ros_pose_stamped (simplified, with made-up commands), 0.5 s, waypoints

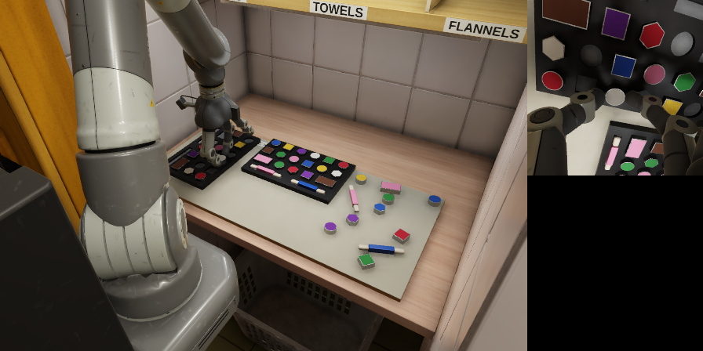R 481 218 47, 0 0 -100, 98 18 0, 25, tips 0 -25 176, 30 113 166, 0 23 178, -30 118 163. Camera -145 -361 647, 64 45 -63, 55 -83 -4
pose: {position: {x: 0.4810, y: 0.2179, z: 0.0473}, orientation: {x: -0.641, y: -0.768, z: -0.001, w: 0.001}}
gripper: {position: 0.0246}
thumb: {thumb_x: 0.0000, thumb_y: -0.0249, thumb_z: 0.1760}
index: {index_x: 0.0303, index_y: 0.1133, index_z: 0.1656}
middle: {middle_x: 0.0000, middle_y: 0.0229, middle_z: 0.1783}
ring: {ring_x: -0.0303, ring_y: 0.1183, ring_z: 0.1627}

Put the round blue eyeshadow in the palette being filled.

pose: {position: {x: 0.4832, y: 0.2091, z: 0.0654}, orientation: {x: -0.641, y: -0.767, z: -0.001, w: 0.001}}
gripper: {position: 0.0323}
thumb: {thumb_x: 0.0000, thumb_y: -0.0294, thumb_z: 0.1760}
index: {index_x: 0.0303, index_y: 0.1221, index_z: 0.1592}
middle: {middle_x: 0.0000, middle_y: 0.0266, middle_z: 0.1782}
ring: {ring_x: -0.0303, ring_y: 0.1230, ring_z: 0.1581}
